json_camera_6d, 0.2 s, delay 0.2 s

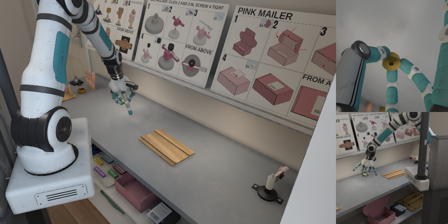R -217 -59 1236, 10 70 71, -99 13 1, 22, tips 0 -18 146, 99 -32 141, 11 15 146, -12 17 146, -92 -30 144. Base. Camera 654, 1 -87 -50
{"arm": {"position": [-0.217, -0.059, 1.236], "rotation": [0.089, 0.702, -0.706, -0.991, 0.132, 0.007], "gripper": 0.022, "thumb": [0.000, -0.018, 0.146], "index": [0.099, -0.032, 0.141], "middle": [0.011, 0.015, 0.146], "ring": [-0.012, 0.017, 0.146], "little": [-0.092, -0.030, 0.144]}, "base": [0.000, 0.000, 0.000]}

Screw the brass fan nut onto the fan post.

{"arm": {"position": [-0.135, -0.042, 1.158], "rotation": [0.078, 0.786, -0.613, -0.978, 0.180, 0.107], "gripper": 0.007, "thumb": [0.000, -0.008, 0.141], "index": [0.092, -0.030, 0.144], "middle": [0.005, 0.008, 0.142], "ring": [-0.006, 0.010, 0.142], "little": [-0.090, -0.030, 0.145]}, "base": [0.000, 0.000, 0.000]}
